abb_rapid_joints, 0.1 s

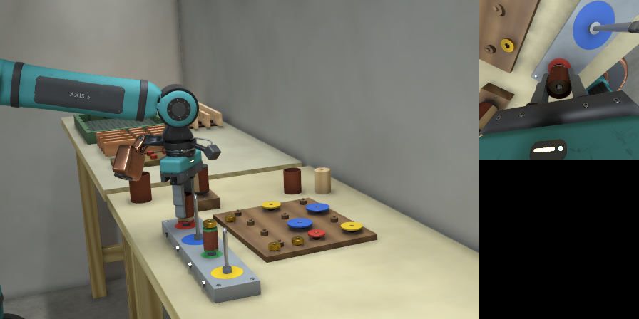R joints 2 -17 119 0 78 -150, 477 -13 66, 0 0 -100, -53 -85 0, 35. Camera 338 -1430 517, 18 95 -24, 98 -19 -5
MoveAbsJ [1.8,-17.1,119.2,-0.1,77.6,-149.8], vmax, fine, tool0;
g_MoveTo 35.1;

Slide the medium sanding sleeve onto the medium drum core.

MoveAbsJ [1.8,-16.9,120.2,0.0,76.6,-149.8], vmax, fine, tool0;
g_MoveTo 33.9;
